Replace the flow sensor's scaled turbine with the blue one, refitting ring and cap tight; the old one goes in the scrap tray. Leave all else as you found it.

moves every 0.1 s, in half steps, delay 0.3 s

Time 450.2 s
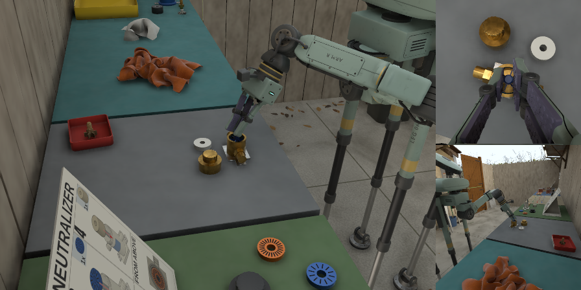C533 R518639479452584473451500587012e621602445

R500500500500500500540
R500500500500500500540
R500500500500500500540
R500500500500500500540
R500500500500500500533
hold
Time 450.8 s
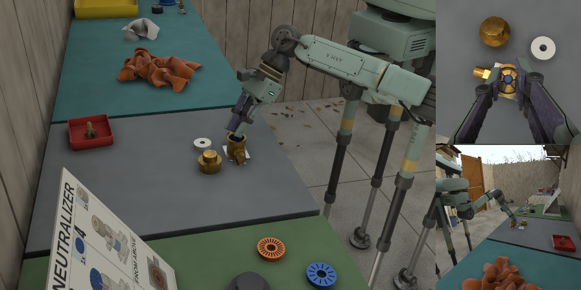C533 R518639479452584473451500587027e621602445

hold
hold
R500494500500500498500
R500476500505498492500
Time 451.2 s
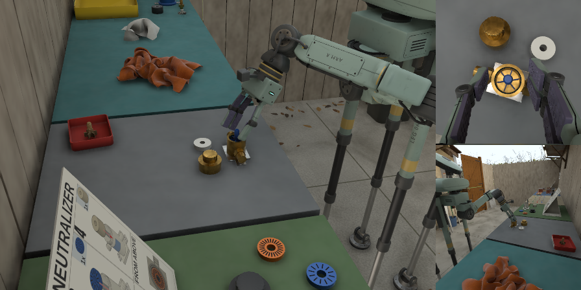C533 R518639479452584473451500587060e621602445

R496460502510494487500
R483458504514492479500
R467466510517490476500
R448488516517488474500e400480511
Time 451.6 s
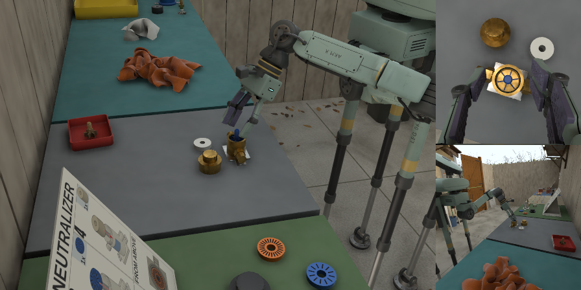C533 R517633479458588476449499586060e619599446

R435504519519488474500e381510507
R431514520519488474500e382514513
R433518519517488474500e393506522
R446526516515490476500
